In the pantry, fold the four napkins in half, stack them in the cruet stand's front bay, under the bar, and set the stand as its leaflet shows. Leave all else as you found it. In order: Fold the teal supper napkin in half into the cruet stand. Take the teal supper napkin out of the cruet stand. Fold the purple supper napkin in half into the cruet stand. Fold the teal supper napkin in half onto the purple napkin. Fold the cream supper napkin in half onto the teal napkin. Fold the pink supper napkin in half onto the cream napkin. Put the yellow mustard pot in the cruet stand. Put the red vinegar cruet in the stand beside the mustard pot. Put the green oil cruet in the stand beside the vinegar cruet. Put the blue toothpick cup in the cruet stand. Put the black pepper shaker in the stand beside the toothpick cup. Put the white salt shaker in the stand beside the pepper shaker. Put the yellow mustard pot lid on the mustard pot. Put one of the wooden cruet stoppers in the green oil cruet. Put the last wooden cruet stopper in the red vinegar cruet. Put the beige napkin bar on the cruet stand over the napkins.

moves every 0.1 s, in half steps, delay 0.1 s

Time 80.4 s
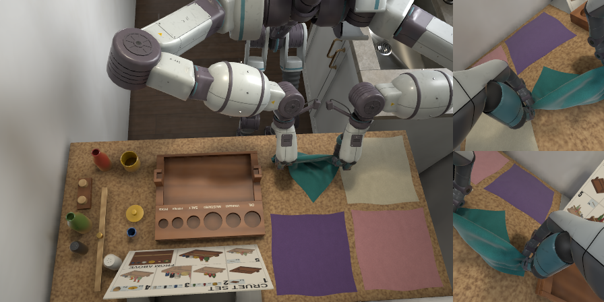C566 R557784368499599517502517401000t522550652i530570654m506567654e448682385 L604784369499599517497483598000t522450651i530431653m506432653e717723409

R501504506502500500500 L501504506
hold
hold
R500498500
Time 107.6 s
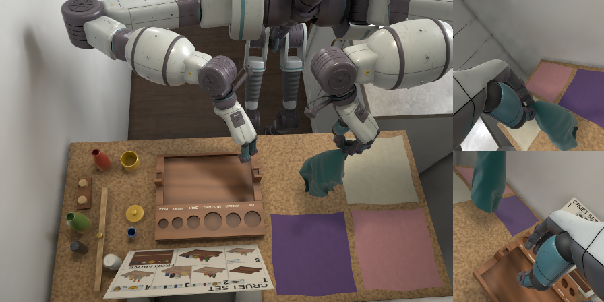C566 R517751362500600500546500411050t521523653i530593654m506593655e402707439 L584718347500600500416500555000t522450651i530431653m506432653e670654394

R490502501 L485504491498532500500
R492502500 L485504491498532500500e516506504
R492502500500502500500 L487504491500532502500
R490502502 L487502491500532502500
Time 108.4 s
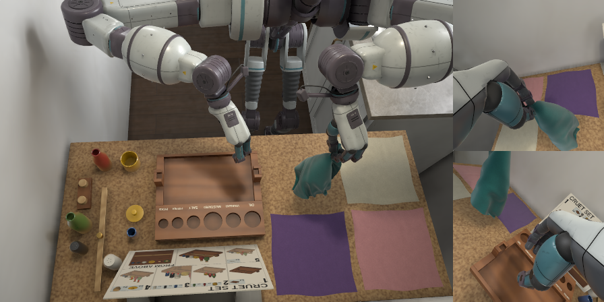C566 R513752362500600500543500410050t521523653i530593654m506593655e400709443 L578720343501600500450500587000t522450651i530431653m506432653e676659394

R490502501 L487506491500530502500
R492502500500502500500 L487504491499530502500
R490502501 L487504491499532502500
R490500501 L485504491499532502500
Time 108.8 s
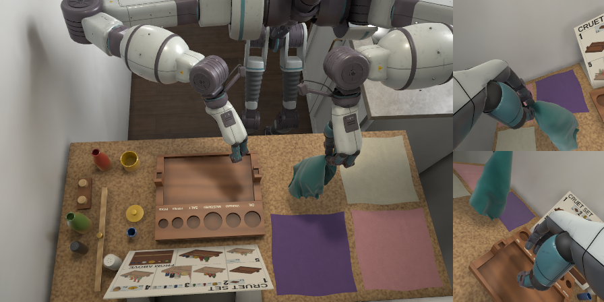C566 R511752362500600500543500410050t521523653i530593654m506593655e400710445 L576721341500600500471500596000t522450651i530431653m506432653e680663394

R490500501500502500500 L486504493500532500500
R490502501 L486504493500532500500
R490502501 L487504491500532502500e519518503
R492502500500502500500 L487506491500532502500
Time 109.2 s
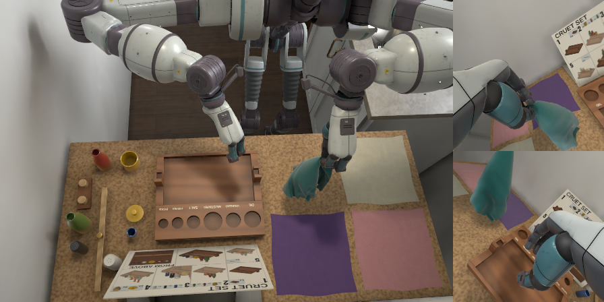C566 R509752362500600500542500409050t521523653i530593654m506593655e399711447 L572722340500600500494500600000t522450651i530431653m506432653e684667394

R492502500 L487504491499532502500
R490502501 L486504493499532502500
R490502501500502500500 L486506493500530500500
R490502501 L485506491500530500500
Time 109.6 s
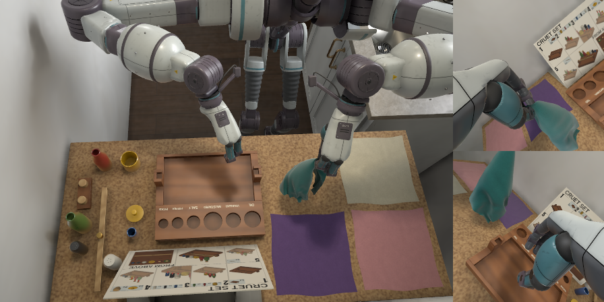C566 R507753362501600500540499409050t521523653i530593654m506593655e398712449 L570723338500600500517500598000t522450651i530431653m506432653e687672393

R490502501 L485504491500532502500
R490502501 L485504491500532502500e514522499
R492500502500502502500 L487504491500532502500e510520498
R490500502 L486506493500532502500e507520496
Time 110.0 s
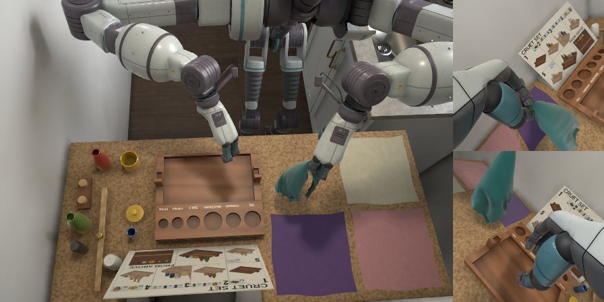C566 R505753362500600500540500408050t521523653i530593654m506593655e398713451 L566724336500600500540500592000t522450651i530431653m506432653e688676392

R490502501500502500500 L486506493500532502500
R490504501 L486504493500530502500
R490502501500502500500 L485504491500530500500
R492502500 L485506491500532500500
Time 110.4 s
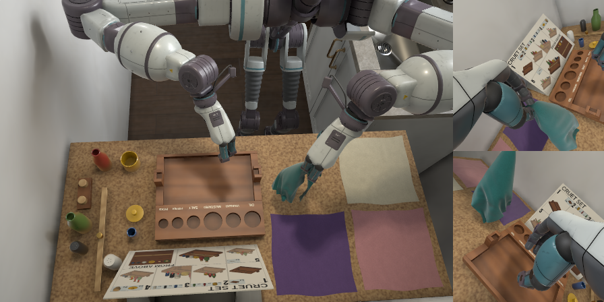C566 R503753363500600500538500408050t521523653i530593654m506593655e397714453 L563725335500600500559500580000t522450651i530431653m506432653e689681390

R492502500 L486506493500532502500
R490502501500502500500 L486508493500532502500
R490500501 L485506491500532500500e495522487
R490502501 L484506494500532500500e490518486
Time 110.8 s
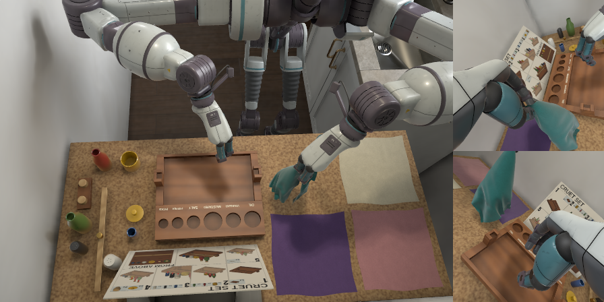C566 R501754363500600500537500407050t521523653i530593654m506593655e397715455 L560727333500600500577500564000t522450651i530431653m506432653e688686387

R490502501500502500500 L484506494500532500500
R490502501 L486508493500532502500
R490502501 L485506491500530502500
R490502501500502500500 L485506491500530500500
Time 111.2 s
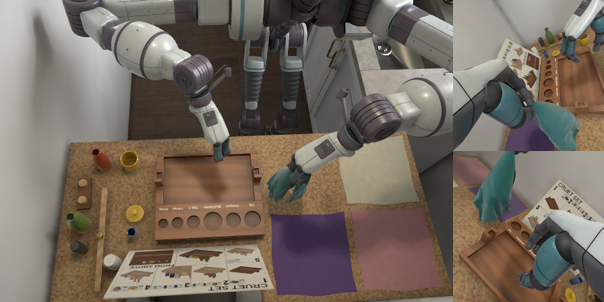C566 R499754363500600500537500407050t521523653i530593654m506593655e396716457 L557728332499600500589501545000t522450651i530431653m506432653e685692384

R490502501 L484506494500532500500
R490502501 L484506494500532500500e479520481
R490502501 L484508494502532500500
R490502501500502500500 L486506493502532500500
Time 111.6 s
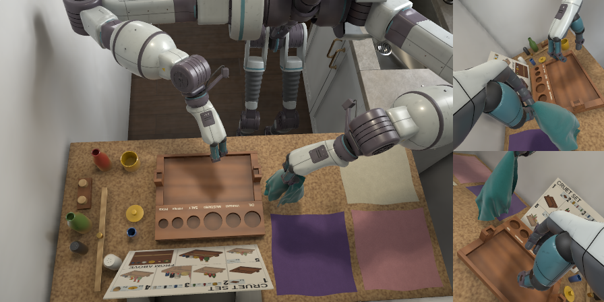C566 R497754363500600500536500407050t521523653i530593654m506593655e396716459 L554729330499600500597501523000t522450651i530431653m506432653e681696379

R490504502 L486510493502532500500
R492500500 L485506491500530500500
R492500500500502500500 L484506494500530500500
R490500501 L484506496500532500500e466514480
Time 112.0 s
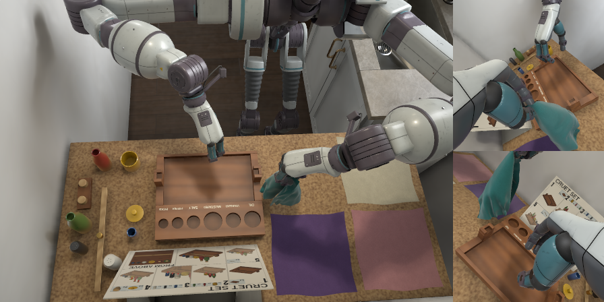C566 R495755363500600500535500406050t521523653i530593654m506593655e396717461 L551730329499600500600501500000t522450651i530431653m506432653e674702375

R490502501 L484506494500532500500
R490502501500502500500 L484508494500532500500
R490500501 L484506494500530500500
R492502502 L488506495500526498500
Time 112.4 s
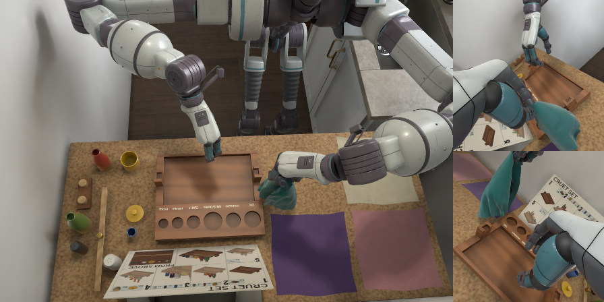C566 R492755363500600500533500406050t521523653i530593654m506593655e396719462 L548732328499600500597501477000t522450651i530431653m506432653e667706371

R494502501 L491504496500520498500
R496500501 L493504498500514500500
L495502497500510500500
R500500500 L498502499
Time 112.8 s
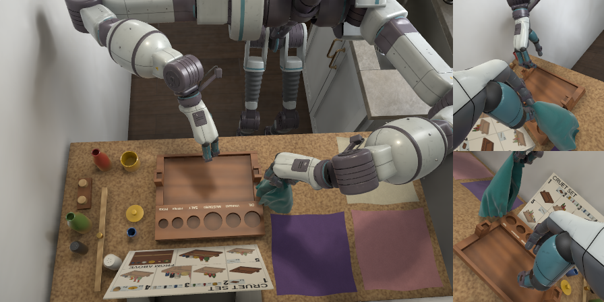C566 R492755363500600500533500406050t521523653i530593654m506593655e395719463 L546733327499600500594501466000t522450651i530431653m506432653e662708368

Le498490500
L500500500
hold
hold
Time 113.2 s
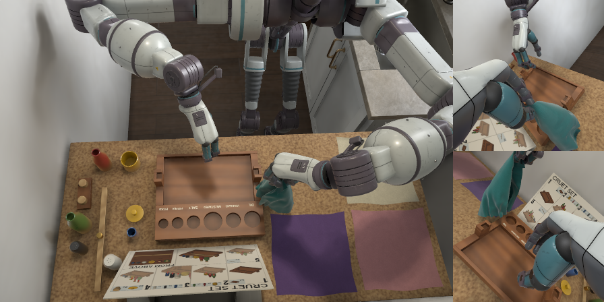C566 R492755363500600500533500406050t521523653i530593654m506593655e395719463 L546733327500600500594500465000t522450651i530431653m506432653e662706369

hold
hold
hold
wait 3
L505502503
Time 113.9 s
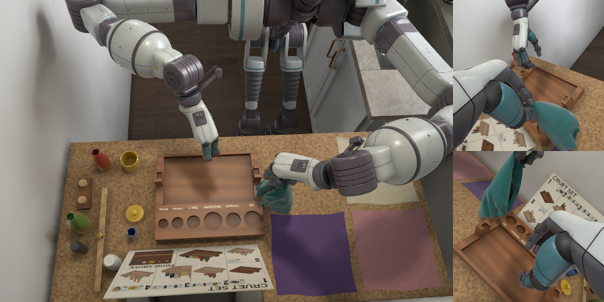C566 R492755363500600500533500406050t521523653i530593654m506593655e395719463 L546733327500600500594500465000t522450651i530431653m506432653e662706369

L508504508
R500500500 L514508515
L520512522
L530518528
